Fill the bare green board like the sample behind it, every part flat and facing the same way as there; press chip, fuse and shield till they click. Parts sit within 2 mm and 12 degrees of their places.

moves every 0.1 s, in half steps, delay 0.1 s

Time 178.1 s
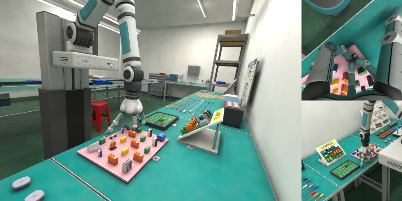C512 R478567393500600500587500451016t500484632i610464631m510513632r490513632l390464632e449409414

Rt500501499m499499499r501499499
Rt500502498i498501501m499499498r501499498l501500500
Ri496501503l502500502
Ri496501504l503501502
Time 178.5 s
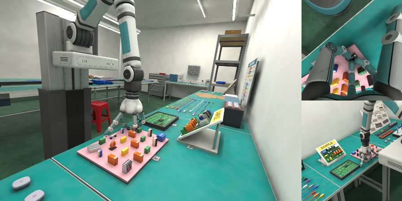C512 R478567393500600500587500451015t500484633i611464631m509512633r491512633l390465632e449409414

Rl501500501
Ri500500499r500498499l501500501
Ri500501500m500498499l504501503
R498494500i498501502l502501501
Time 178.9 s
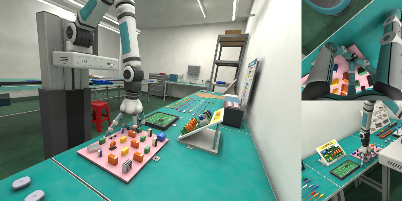C512 R478567394500600500587500451015t500485632i606465635m509513632r491513632l393465634e449409414

R498480500500502500500i495502504
R504460504i496501503l501501501
R513440514i499500500l504501503
R529438527i500500499
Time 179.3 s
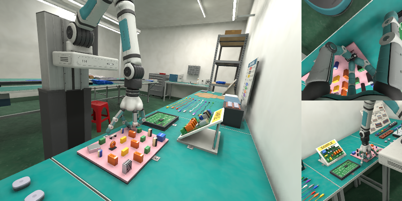C512 R478563394500600500587500451015t500485632i602467638m509513632r491513632l395466636e448405416

R549456544i499500500l502501502
R566476558i497501502l501500501
R577490565
R581500570l497499498
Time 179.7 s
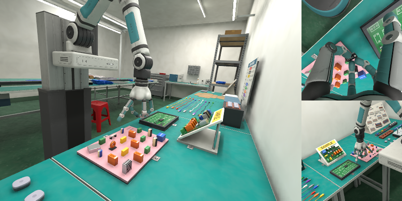C512 R489553403500600500587500450015t500485632i601467638m509513632r491513632l398467639e448400425

R583506570
R577518567
R572534561
R557536547
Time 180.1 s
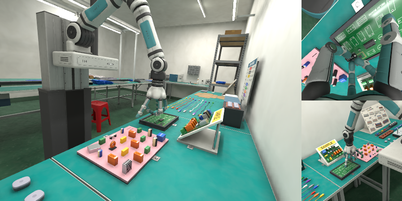C512 R507555418499600499587500450015t500485632i600468639m509513632r491513632l396466637e457405435

R537528530
R516516516
R503504506
hold
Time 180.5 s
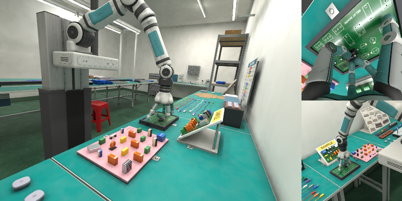C512 R517562426500600500587500450015t500485632i600468639m509513632r491513632l396466637e464413439

hold
hold
R498502498502498498500
R496506496
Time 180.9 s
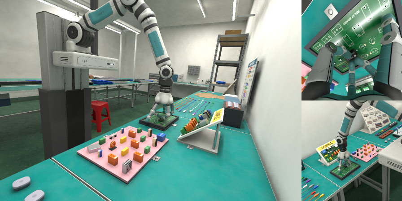C512 R517562426500600500587500451015t500485632i600468639m509513632r491513632l396466637e464413439

R496506496
R498504500
R498502500t500502498m501498499r499498499l499500499
R498502500
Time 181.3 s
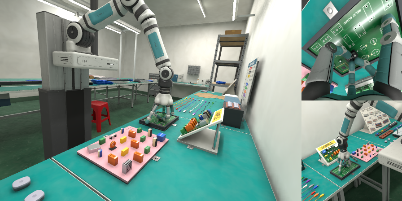C512 R517564426501600501587500451015t500485632i600468639m509513632r491513632l395466637e464414439

R498504500
Rl501500501
Rl503501502
hold
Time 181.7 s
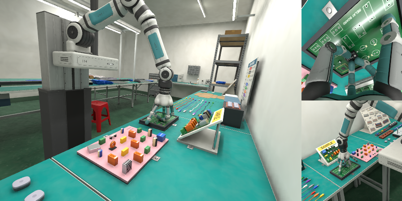C512 R517564426501600501587500451015t500484632i600468639m509512632r491512632l395466636e465414439

Rl500500499
Rl501500500
Rt500502499l501500501
Rt500501500m500499500r500499500l501500501
Rt500499500m500501500r500501500
Rm501501500r499501500
